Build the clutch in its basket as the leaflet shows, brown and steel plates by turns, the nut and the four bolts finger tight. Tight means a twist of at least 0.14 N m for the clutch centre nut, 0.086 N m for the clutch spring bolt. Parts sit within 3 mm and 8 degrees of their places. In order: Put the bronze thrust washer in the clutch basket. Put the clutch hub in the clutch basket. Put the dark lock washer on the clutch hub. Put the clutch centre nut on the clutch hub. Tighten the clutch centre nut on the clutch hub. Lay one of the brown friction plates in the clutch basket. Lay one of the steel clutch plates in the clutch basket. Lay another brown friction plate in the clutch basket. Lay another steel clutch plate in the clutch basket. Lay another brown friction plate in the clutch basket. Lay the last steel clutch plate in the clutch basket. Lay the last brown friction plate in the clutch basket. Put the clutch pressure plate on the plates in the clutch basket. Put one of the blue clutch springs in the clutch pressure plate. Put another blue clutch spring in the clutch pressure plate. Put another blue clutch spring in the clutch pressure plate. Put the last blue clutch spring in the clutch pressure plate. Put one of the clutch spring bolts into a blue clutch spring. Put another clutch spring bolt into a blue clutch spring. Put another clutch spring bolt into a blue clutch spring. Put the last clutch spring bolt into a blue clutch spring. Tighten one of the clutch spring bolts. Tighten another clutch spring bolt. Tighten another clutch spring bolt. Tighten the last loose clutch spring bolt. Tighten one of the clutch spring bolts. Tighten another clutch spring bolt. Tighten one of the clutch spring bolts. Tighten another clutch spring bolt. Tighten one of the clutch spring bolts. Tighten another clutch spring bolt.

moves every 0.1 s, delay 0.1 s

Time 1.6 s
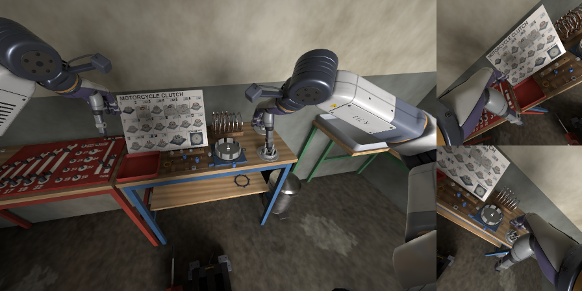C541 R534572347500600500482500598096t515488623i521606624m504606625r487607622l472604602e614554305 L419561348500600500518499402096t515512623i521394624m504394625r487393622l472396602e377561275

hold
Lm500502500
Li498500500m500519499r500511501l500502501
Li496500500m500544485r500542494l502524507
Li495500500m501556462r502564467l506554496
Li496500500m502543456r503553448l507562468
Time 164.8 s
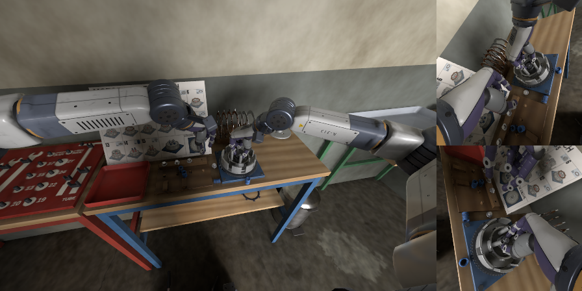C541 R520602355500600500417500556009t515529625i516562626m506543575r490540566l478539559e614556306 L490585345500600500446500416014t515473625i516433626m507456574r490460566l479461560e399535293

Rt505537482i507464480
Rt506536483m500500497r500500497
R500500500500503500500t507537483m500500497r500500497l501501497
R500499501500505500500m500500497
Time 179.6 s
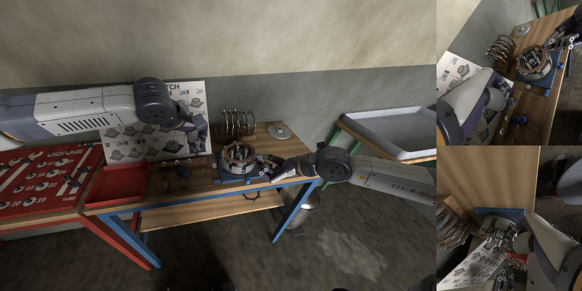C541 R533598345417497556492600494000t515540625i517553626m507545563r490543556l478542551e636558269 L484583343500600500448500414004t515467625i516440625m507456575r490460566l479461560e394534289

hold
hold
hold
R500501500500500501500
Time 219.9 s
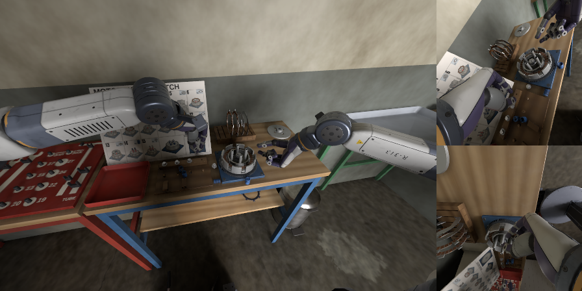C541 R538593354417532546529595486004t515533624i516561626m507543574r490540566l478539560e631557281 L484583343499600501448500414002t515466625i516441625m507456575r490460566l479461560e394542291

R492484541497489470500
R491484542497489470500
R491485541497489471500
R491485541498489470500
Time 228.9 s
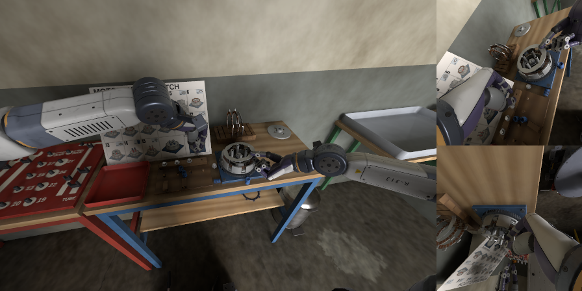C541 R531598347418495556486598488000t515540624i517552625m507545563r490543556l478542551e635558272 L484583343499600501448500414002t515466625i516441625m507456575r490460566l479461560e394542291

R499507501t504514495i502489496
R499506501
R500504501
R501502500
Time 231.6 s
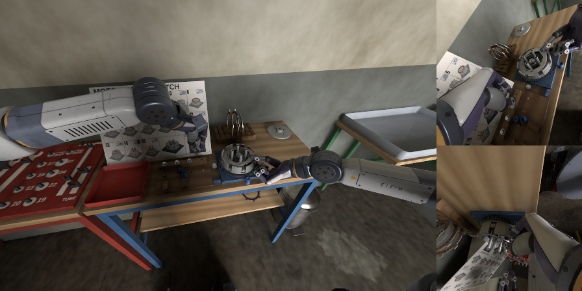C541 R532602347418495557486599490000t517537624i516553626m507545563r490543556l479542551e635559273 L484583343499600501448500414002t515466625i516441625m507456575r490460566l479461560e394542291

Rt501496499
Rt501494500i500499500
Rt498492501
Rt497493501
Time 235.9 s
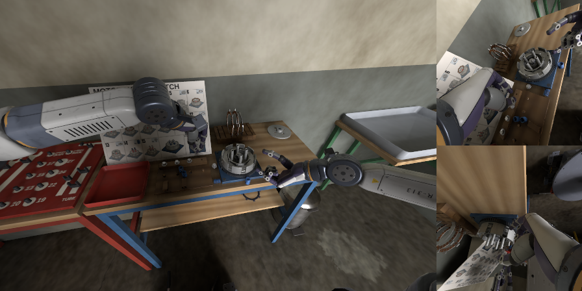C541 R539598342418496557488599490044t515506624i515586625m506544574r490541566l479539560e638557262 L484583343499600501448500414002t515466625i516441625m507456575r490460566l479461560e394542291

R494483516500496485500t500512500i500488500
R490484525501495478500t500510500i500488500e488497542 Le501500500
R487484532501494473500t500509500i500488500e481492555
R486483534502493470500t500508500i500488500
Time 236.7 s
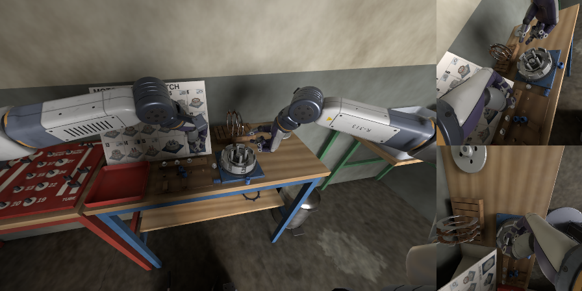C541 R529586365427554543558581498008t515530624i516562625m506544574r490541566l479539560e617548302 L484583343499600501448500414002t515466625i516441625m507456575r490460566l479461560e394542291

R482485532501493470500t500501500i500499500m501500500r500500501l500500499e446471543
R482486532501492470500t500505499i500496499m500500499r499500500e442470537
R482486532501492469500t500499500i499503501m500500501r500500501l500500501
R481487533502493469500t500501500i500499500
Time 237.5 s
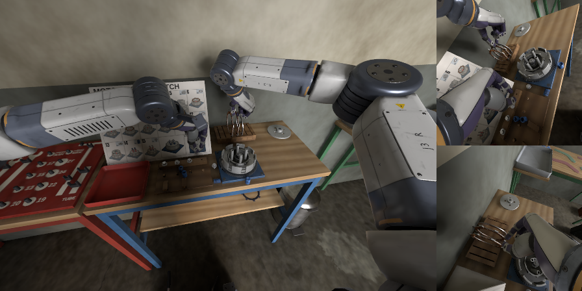C541 R518577390480591535598515516002t516533623i516557624m506544574r490540566l479539559e574530323 L484583343499600501448500414002t515466625i516441625m507456575r490460566l479461560e394541291

R494507512
R499509506500499498500
hold
hold
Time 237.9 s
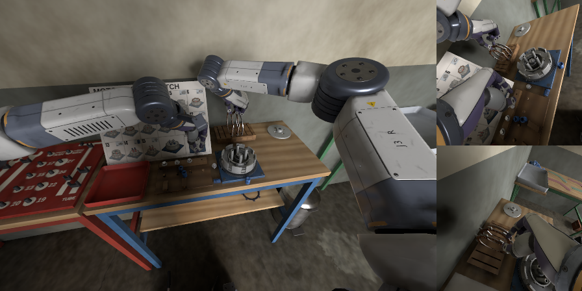C541 R516578395491593535598502520005t515532625i516560625m506544575r490540566l478539560e562530325 L484583343499600501448500414002t515466625i516441625m507456575r490460566l479461560e394542291

hold
hold
R500501500
hold
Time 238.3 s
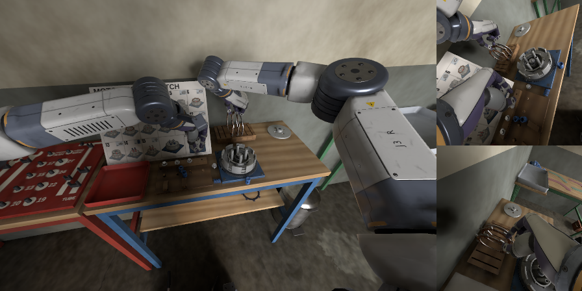C541 R516578395491593536598502520005t515532625i516560625m506544575r490540566l478539560e562530325 L484583343499600501448500414002t515466625i516441625m507456575r490460566l479461560e394542291

hold
hold
R498502501501500499500
R496505503
R496507503501500499500
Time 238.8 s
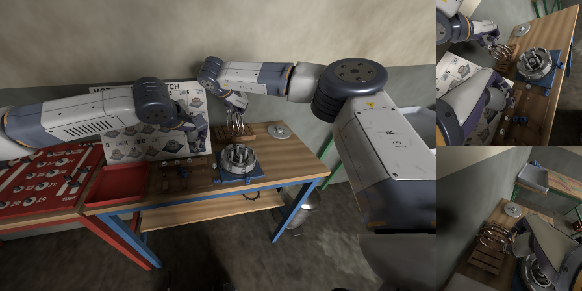C541 R515579395491593536598502520005t515532625i516560625m506544575r490540566l478539560e562530325 L484583343499600501448500414002t515466625i516441625m507456575r490460566l479461560e394542291

R497508503
R498508503
R499507503
R500506503
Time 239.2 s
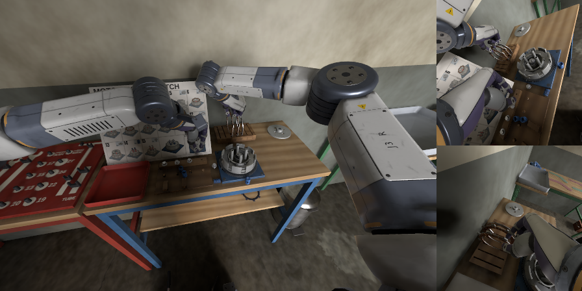C541 R514582396492593537598501520005t515532625i516560625m506544575r490540566l478539560e560533326 L484583343499600501448500414002t515466625i516441625m507456575r490460566l479461560e394542291

R500504502
hold
hold
hold
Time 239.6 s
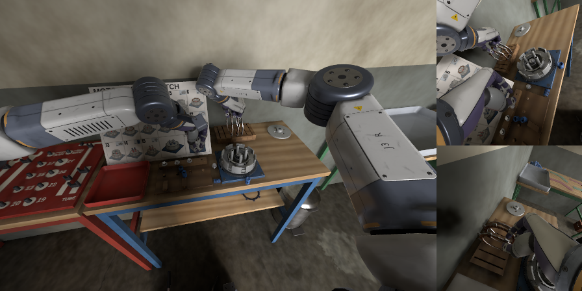C541 R514584397492593537598501520005t515532625i516560625m506544575r490540566l478539560e559533326 L484583343499600501448500414002t515466625i516441625m507456575r490460566l479461560e394542291

Rt500507499i501496500
R501500500
Ri500496500
R501500501t500504500i500496500
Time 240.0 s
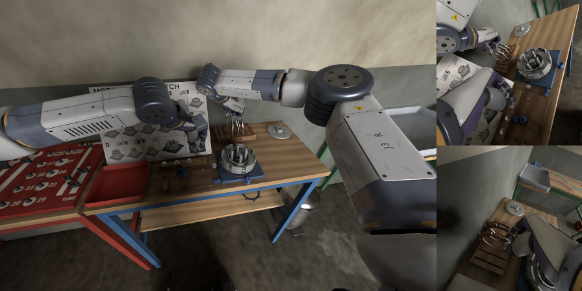C541 R514584397492593537598501520000t515538624i516557625m506544574r490540566l478539560e560533326 L484583343499600501448500414002t515466625i516441625m507456575r490460566l479461560e394542291

R501500501i500496500
Rt500503500i501495500
Rt500502499i501497499r500500499
Rt500506497i501493497m500500497r500500497l501500498
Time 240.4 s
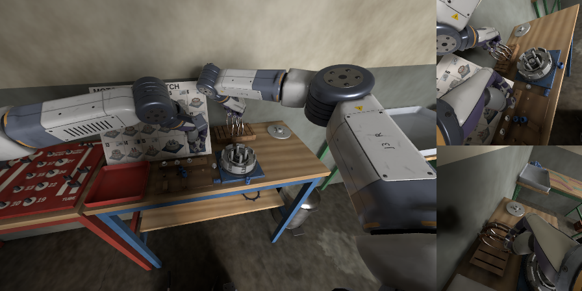C541 R514584397492593537598501520000t515539625i516555626m506544574r490540566l478539560e560533326 L484583343499600501448500414002t515466625i516441625m507456575r490460566l479461560e394542291

Rt501509496i501491496
Rm500500497r500500497l501501497
Rt501510497m500500497r500500497l501500497
R500497499m500500497r500500497
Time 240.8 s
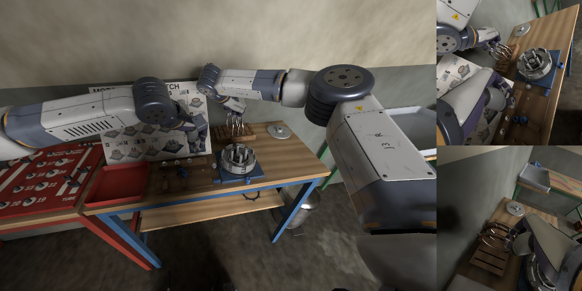C541 R514584397492593537598501520000t515540624i516554625m506544571r490540563l479539557e560533326 L484583343499600501448500414002t515466625i516441625m507456575r490460566l479461560e394542291

R500493499m500500497r500500497l500500498
R500487500t501509497m500500497r500500497l500500498
R500481500
R502480495501501502500m500500497r500501497l500501498
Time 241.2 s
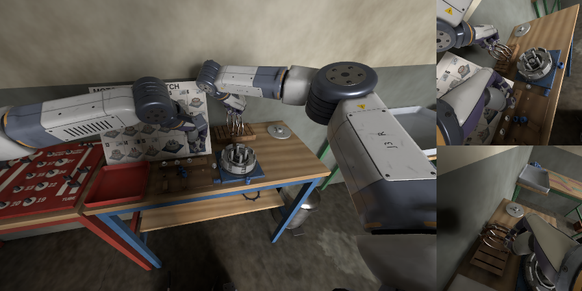C541 R514579397492593537598501520000t515540624i516554625m506544567r490540559l479539554e560531325 L484583343499600501448500414002t515466625i516441625m507456575r490460566l479461560e394542291

R506483485502503505500
R510489475504505511500m500500497l500501498
R514496466505507518500
R516500465505508523500m500501498r499501499l500501498
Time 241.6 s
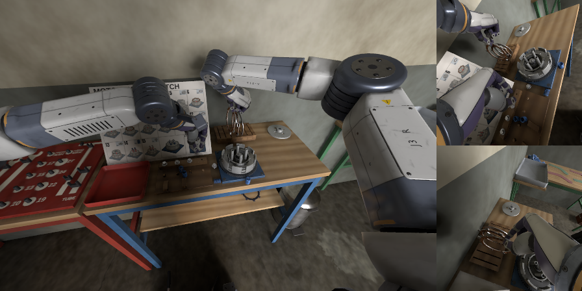C541 R518574388481588543598515514000t515540624i516554625m506544564r490541557l478540552e573528323 L484583343500600501448500414002t515466625i516441625m507456575r490460566l479461560e394542291

R514501471505508525500
R511502477504508526500
R509502478504507527500m500500499r500502499
R509502478504506527500
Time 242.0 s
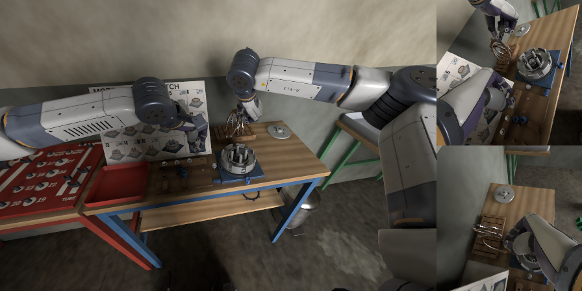C541 R521574378459576551589545506000t515540624i516554625m506545563r490542557l478541551e589532319 L484583343500600501448500414002t515466625i516441625m507456575r490460566l479461560e394542291

R510503478503506527500e545516476
R510503479501505527500
R509503479501503528500
R509503479500502528500
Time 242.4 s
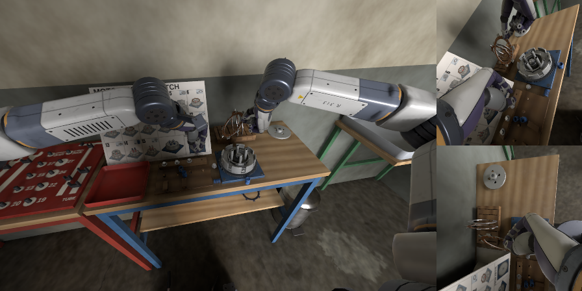C541 R525574368435549558562579502000t515540624i516554625m506545563r490543556l478541551e612542306 L484583343500600501448500414002t515466625i516441625m507456575r490460566l479461560e394542291

R509504480499501527500
R509505480499500528500
R509506479499500527500
R509512477498500526500
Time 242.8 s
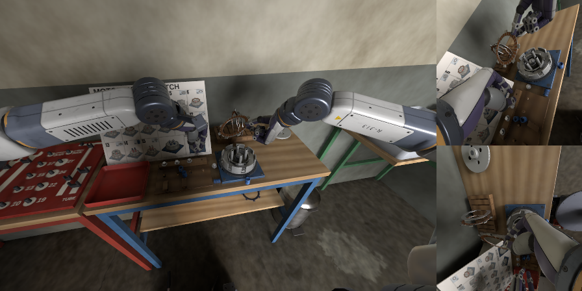C541 R528575360422522559527596499000t515540624i516554625m506545563r490543556l478541551e626551290 L484583343499600501448500414002t515466625i516441625m507456575r490460566l479461560e394542291

R509522476498499522500
R510533475498498519500
R510540474498498515500
R508540478498498511500
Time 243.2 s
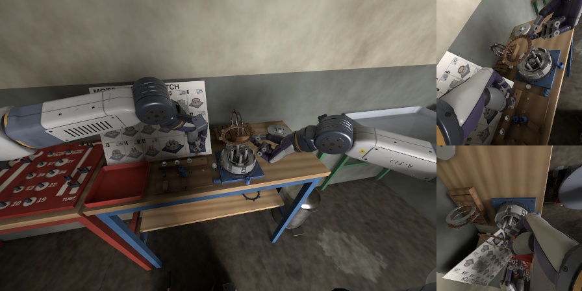C541 R532586349418501558499600496000t515540624i516554625m506545563r490543556l478541551e635557273 L484583343499600501448500414002t515466625i516441625m507456575r490460566l479461560e394542291

R505533486498498506500
R502524493499499503500
R500516498
R500509500
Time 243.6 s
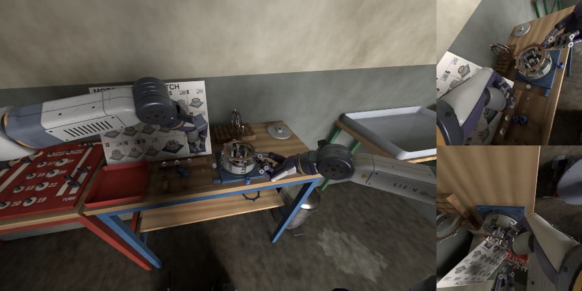C541 R533597345418497557492600495000t515540624i516554625m506545563r490543556l478541551e636558269 L484583343499600501448500414002t515466625i516441625m507456575r490460566l479461560e394542291

hold
hold
hold
hold
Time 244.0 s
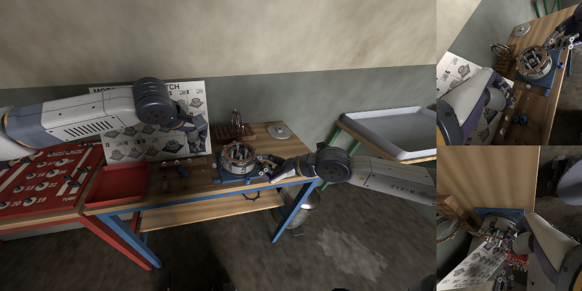C541 R533598345418497557493600495000t515540624i516554625m506545563r490543556l478541551e636558269 L484583343499600501448500414002t515466625i516441625m507456575r490460566l479461560e394542291

hold
R500501500500500499500
R500502500
R501503500499500498500
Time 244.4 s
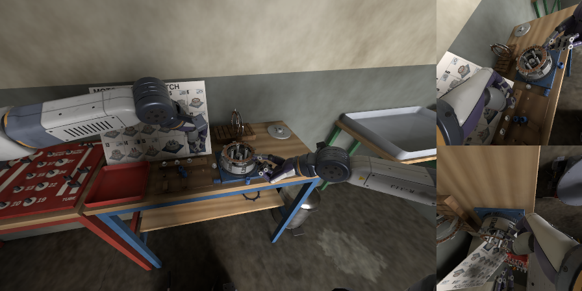C541 R533598346418498557493600495000t515540624i516554625m506545563r490543556l478541551e636558270 L484583343499600501448500414002t515466625i516441625m507456575r490460566l479461560e394542291

R501504500499501497500
R500505500499501496500t502509497
R500506500498500496500
R500505500498500497500
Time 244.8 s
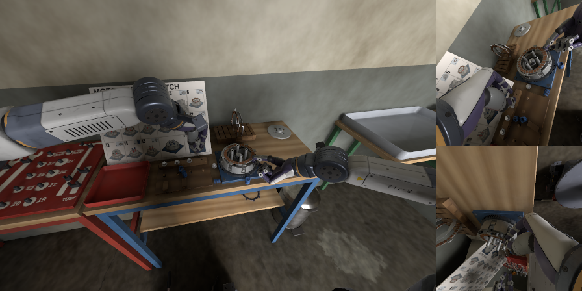C541 R533600345418502557498600493000t515540624i516554625m506545563r490543556l478541551e636558271 L484583343499600501448500414002t515466625i516441625m507456575r490460566l479461560e394542291

hold
R500501500499500499500
hold
R500500500500500500500
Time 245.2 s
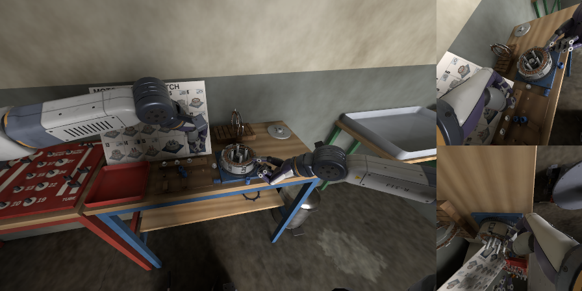C541 R533602346418505557500600491000t515540624i516554625m506545563r490543556l478541551e636558272 L484583343499600501448500414002t515466625i516441625m507456575r490460566l479461560e394542291

hold
hold
Rt502507498i501494498
Rt500502499i500498499
R500500501t500499500i500501500
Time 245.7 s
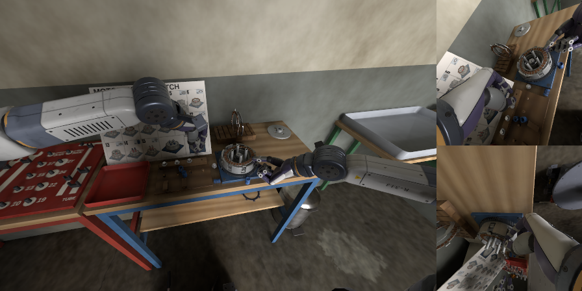C541 R533601346418505557500600491000t516540624i516554625m506545563r490543556l478541551e636558272 L484583343499600501448500414002t515466625i516441625m507456575r490460566l479461560e394542291

R502500500t500497500i500503500
R504499498t500495500i499505500
R505499497t500496500
R505499497
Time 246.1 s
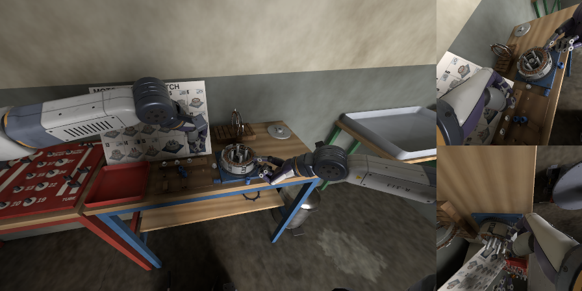C541 R534601345418505557500600491000t515536624i516558625m506545563r490543556l478541551e636558270 L484583343499600501448500414002t515466625i516441625m507456575r490460566l479461560e394542291

R504500497i500501500
R504500497
R504500497
R505500497
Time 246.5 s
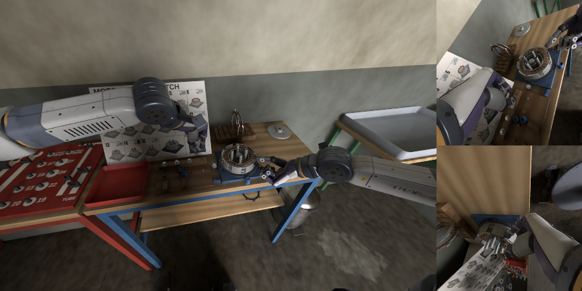C541 R536601344418505557500600491003t515535624i516559625m506545563r490543556l478541551e637558268 L484583343499600501448500414002t515466625i516441625m507456575r490460566l479461560e394542291

R505500497m500500502r500499502l500499501
R504500497t500499500i500501500m500499505r500497503l500499503
R504500497m500497506r500496505l501498506
R504500497m500500505r500499506
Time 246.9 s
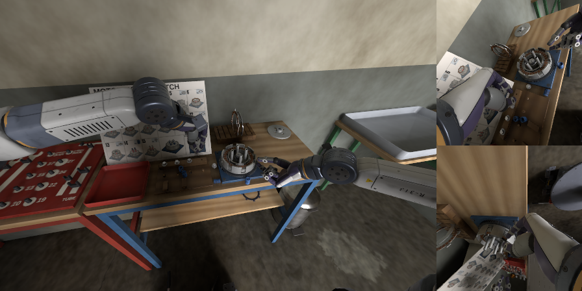C541 R538601343418505557500600491003t515534624i516560625m506544566r490541558l478540552e638557265 L484583343499600501448500414002t515466625i516441625m507456575r490460566l479461560e394542291

Rt500499500m500500503r500500505
Rm500500502r500500503l500500502
R500500500m500500502r500500502l500500502
Rm500500502r500500502
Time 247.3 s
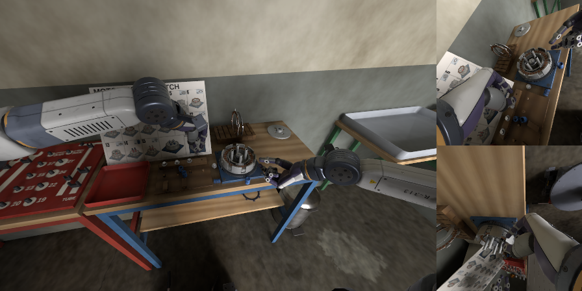C541 R539601342418505557500600491004t515533624i516560625m506543570r490540564l478539558e638557264 L484583343499600501448500414002t515466625i516441625m507456575r490460566l479461560e394542291

Rm500500502l500500502
Rm500500502
Rm500500502r500500501
R500498500m500500502
R501494499
R502489500500499499500
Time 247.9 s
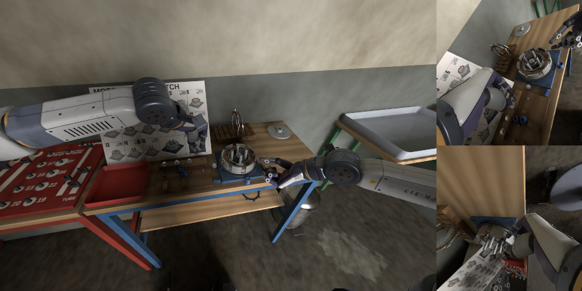C541 R539601342418505557500600491004t515533624i516560625m507543573r490540566l478539560e638557264 L484583343499600501448500414002t515466625i516441625m507456575r490460566l479461560e394542291

R502485503500499497500
R500483511499497492500
R497483523498494484500
R494483534497491477500e482496554 Le500500500
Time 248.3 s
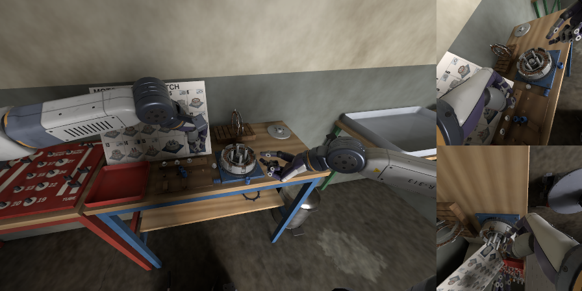C541 R539595345417512554509599491004t515533624i516560625m507543574r490540566l478539560e637557265 L484583343499600501448500414002t515466625i516441625m507456575r490460566l479461560e394542291

R491483541497490472500e471489566
R490483544497489470500
R489482545496488469500
R488482545496489469500
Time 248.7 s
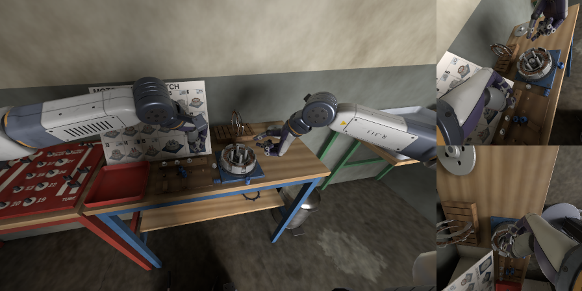C541 R536588363423552537553584491004t515533624i516560625m507543574r490540566l478539560e622551297 L484583343499600501448500414002t515466625i516441625m507456575r490460566l479461560e394542291

R488483545497489469500
R488484545497489468500
R487485545497489468500e432470541
R486486544497489469500
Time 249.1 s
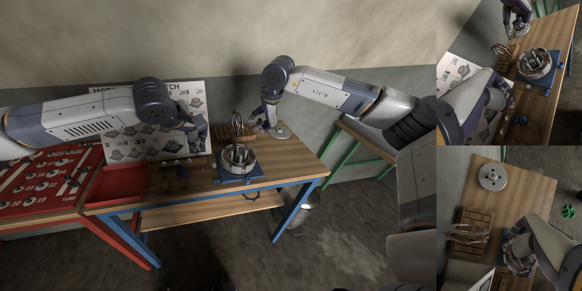C541 R532583379445580525582558498004t515533624i516560625m507543574r490540566l478539560e603543313 L484583343499600501448500414002t515466625i516441625m507456575r490460566l479461560e394542291

R487485544497489468500
R487487543497489469500
R487490542498489471500
R490496532499492477500
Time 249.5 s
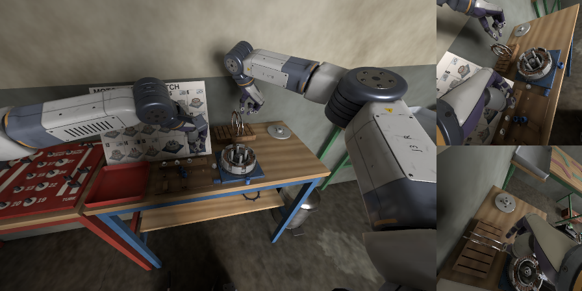C541 R528578396480597513598518512004t515533624i516560625m507543574r490540566l478539560e572534325 L484583343499600501448500414002t515466625i516441625m507456575r490460566l479461560e394542291

R495504518500496487500
R500508507501498495500
R502506502
R501502501
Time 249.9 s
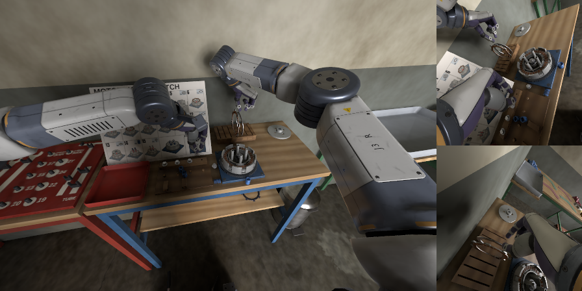C541 R527579403495599512598502518004t515533624i516560625m507543574r490540566l478539560e554534327 L484583343499600501448500414002t515466625i516441625m507456575r490460566l479461560e394542291

hold
hold
hold
hold
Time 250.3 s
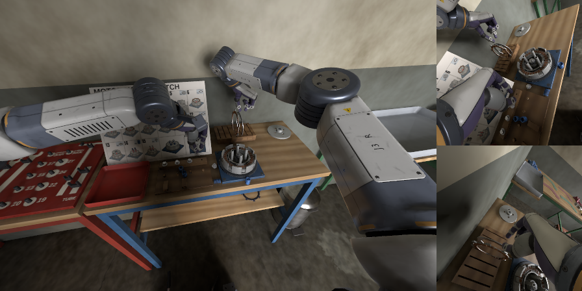C541 R527579403496599512598502518004t515533624i516560625m507543574r490540566l478539560e555535327 L484583343499600501448500414002t515466625i516441625m507456575r490460566l479461560e394542291

R500500500
hold
R499502500500500498500
R498505501500501497500
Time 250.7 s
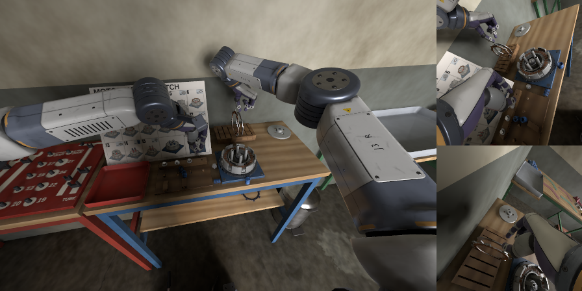C541 R527579403496599512598502518004t515533624i516560625m507543574r490540566l478539560e555535327 L484583343499600501448500414002t515466625i516441625m507456575r490460566l479461560e394542291

R497508501500501496500
R497510502500500496500
R498510501500500497500
R499509501
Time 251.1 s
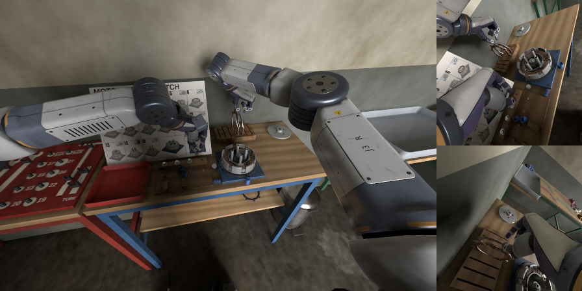C541 R526583403501599512598497517004t515533624i516560625m507543574r490540566l478539560e551536327 L484583343499600501448500414002t515466625i516441625m507456575r490460566l479461560e394542291

R500507501
R500507501
R500506501
R500504500
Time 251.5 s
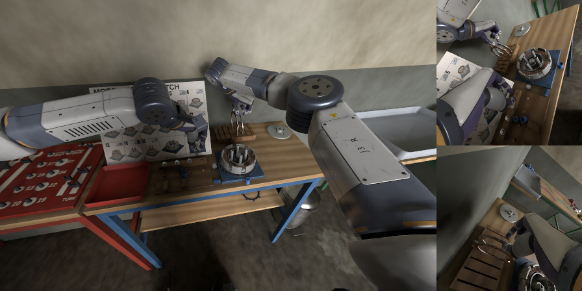C541 R526586404502599513598496517004t515533624i516560625m507543574r490540566l478539560e550538327 L484583343499600501448500414002t515466625i516441625m507456575r490460566l479461560e394542291

R500502500
hold
hold
R499500500t500504500i500496500
hold
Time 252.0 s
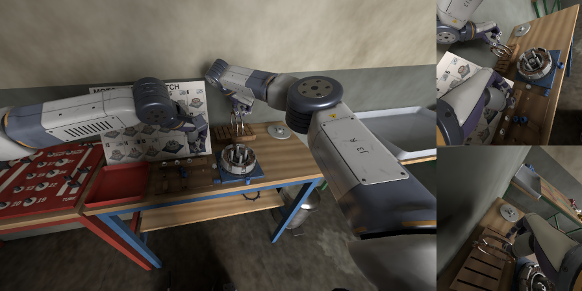C541 R526587404502599513598496517004t515533624i516560625m507543574r490540566l478539560e550539327 L484583343499600501448500414002t515466625i516441625m507456575r490460566l479461560e394542291

R499500500i500496500
R499500500t500504500i501495500
hold
R499500500t500503500i501495500
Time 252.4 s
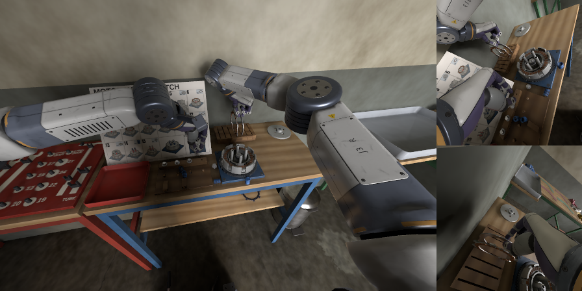C541 R525587404502599513598496517000t515538624i516555626m507543574r490540566l478539560e550539327 L484583343499600501448500414002t515466625i516441625m507456575r490460566l479461560e394542291

Rt500504500
Rt500502499i500497499
Rt501507497i501492496m500500498r500500498l501500498
Rt501511495i502488494m500500497r500500497
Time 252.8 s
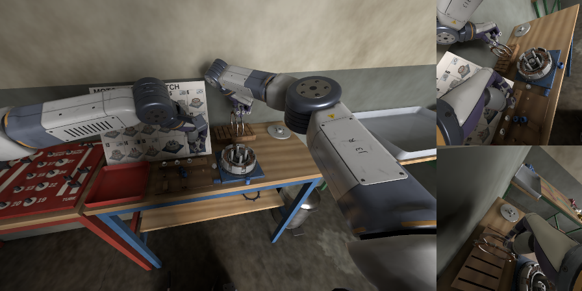C541 R525587404502599512598496517000t515539624i517553626m507543574r490540566l478539559e550539327 L484583343499600501448500414002t515466625i516441625m507456575r490460566l479461560e394542291

Rt501512496m500500497l501501497
R500497500i502489496m500500497r500500497
R500492499m500500497r500500497l501500498
R500486499m500500497l500500498
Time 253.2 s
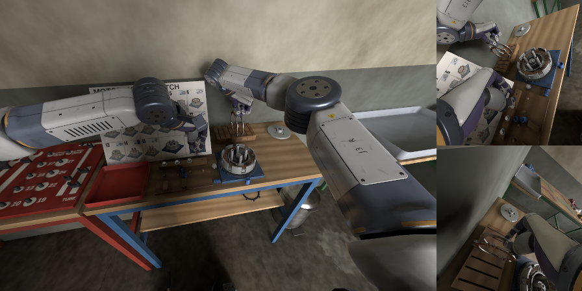C541 R525585404502599513598496517000t515540624i517552625m507543570r490540562l479540556e550538327 L484583343499600501448500414002t515466625i516441625m507456575r490460566l479461560e394542291

R500480499m500500497r500500497l500500498
R500472498500501501500
R500464495501502503500m500500497r500501497l500501498
R501457491503504504500
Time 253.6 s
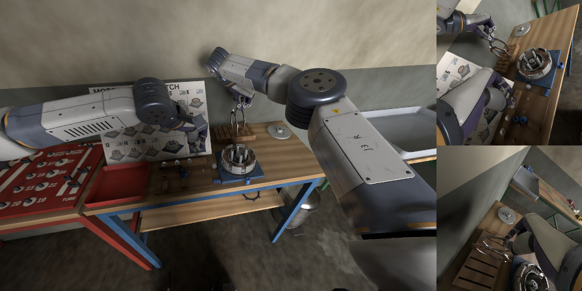C541 R525574403500599513599498515000t515540624i517552625m507543566r490540559l479540554e549533326 L484583343499600501448500414002t515466625i516441625m507456575r490460566l479461560e394542291

R502451488504505506500
R503451485504506509500m500501498r500501498l500501498
R503456482505507512500e522469487
R504470479506508515500e534473486
